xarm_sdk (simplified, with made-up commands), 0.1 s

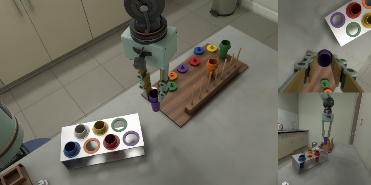R 513 -545 1019, 2 -1 -100, -26 97 -1, 37. Base. Camera 174 -884 1633, 39 48 -79, 70 -71 -9
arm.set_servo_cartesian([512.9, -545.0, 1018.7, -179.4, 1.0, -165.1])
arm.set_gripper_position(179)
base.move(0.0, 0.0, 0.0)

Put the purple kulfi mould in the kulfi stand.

arm.set_servo_cartesian([456.9, -545.4, 1017.7, -179.9, 0.0, -165.1])
arm.set_gripper_position(164)
